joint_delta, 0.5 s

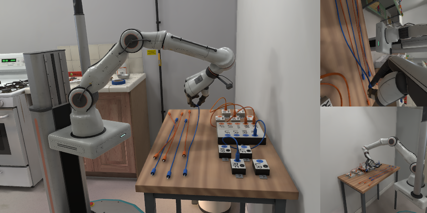R joints -26 40 70 -26 136 103, 489 350 964, -25 57 -78, -80 -58 -16, 0, tips 21 53 175, 23 81 177, 9 64 88, -14 61 80, -31 59 73. Torso joints 468. Base. Camera 1008 -888 1347, -49 83 -28, 87 50 -6

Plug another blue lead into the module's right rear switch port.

R474481419313507423500t501512497i501488496m500499500r499500500l501500501 B500500500
